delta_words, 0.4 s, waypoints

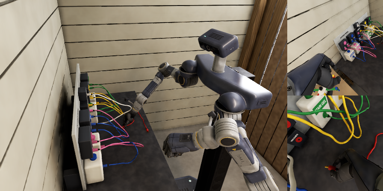R -119 963 1187, -26 65 -72, -48 56 68, 4, tips 16 33 124, 16 60 126, 7 45 63, -10 42 56, -22 42 51. L 120 573 552, -17 96 21, 96 22 -20, 12, tips 15 -28 124, 16 -66 125, 6 -44 75, -10 -40 66, -21 -39 59. Base. Camera 1014, 1 51 86, 100 -2 0

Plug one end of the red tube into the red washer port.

R left 42 up 7 near 18 tipnear 3 cw 8 tipright 3 close 4t500509498i501491497m500500500r500500500l501500500 L right 0 tipaway 0 close 1t500500500i500500500m500500500r500500499l501500499 B500500500
